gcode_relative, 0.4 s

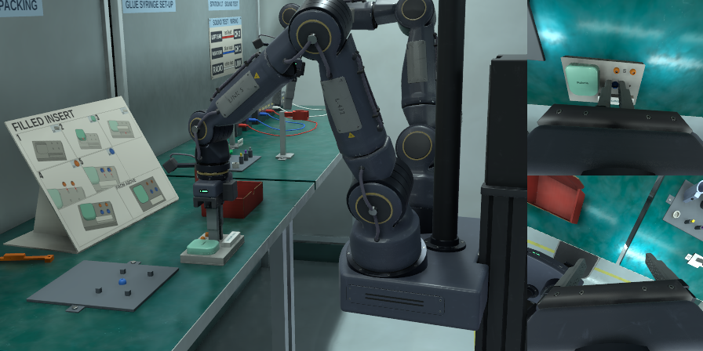R 449 -268 1077, 14 10 -98, 60 -80 0, 110. L 381 267 879, 0 0 -100, 15 -99 0, 12. Base. Camera -254 1451 1321, 39 -89 -23, -92 -40 -3

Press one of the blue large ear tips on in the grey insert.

T2 G91 G1 X-0.2 Y0.3 Z3.4 A0.0 B0.0 C0.0 S22.3
